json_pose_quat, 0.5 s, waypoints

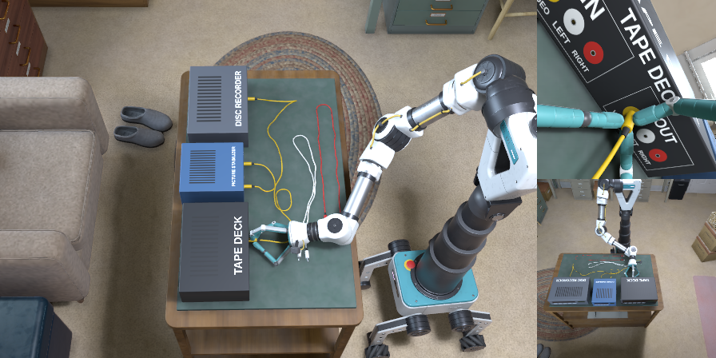R 723 -13 40, 94 -10 -34, 8 -88 47, 10, tips 0 -10 166, 12 7 167, -9 5 167. Base. Camera 778 775 1785, -7 -50 -86, -99 11 2
{"arm": {"position": [0.723, -0.013, 0.040], "rotation": [0.179, 0.799, 0.172, 0.548], "gripper": 0.010, "thumb": [0.000, -0.010, 0.166], "index": [0.012, 0.007, 0.167], "middle": [-0.009, 0.005, 0.167]}, "base": [0.000, 0.000, 0.000]}

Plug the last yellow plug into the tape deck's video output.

{"arm": {"position": [0.693, -0.011, 0.052], "rotation": [0.174, 0.807, 0.173, 0.537], "gripper": 0.020, "thumb": [0.000, -0.016, 0.166], "index": [0.015, 0.008, 0.167], "middle": [-0.013, 0.007, 0.166]}}
